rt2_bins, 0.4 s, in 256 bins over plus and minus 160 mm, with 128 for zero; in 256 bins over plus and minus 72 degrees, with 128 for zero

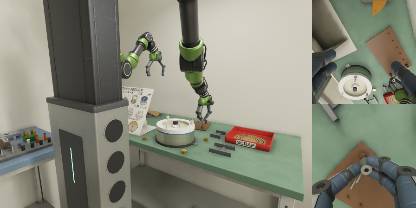R 662 -62 76, -6 3 -100, -85 52 7, 7, tips 0 -12 145, 12 12 146, -12 12 147. L 612 274 352, 0 -1 -100, 86 -51 0, 88, tips 0 53 146, 12 -52 147, -12 -52 147. Base. Camera -434 -499 409, 79 58 -20, 59 -80 -1

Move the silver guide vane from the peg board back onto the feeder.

0 80 137 156 129 127 128 255 128 130 127 128 126 127 128 127 128 128 128 128 128 128 128 77 128 128 128 128 128 128 128 128 128 128 128 128
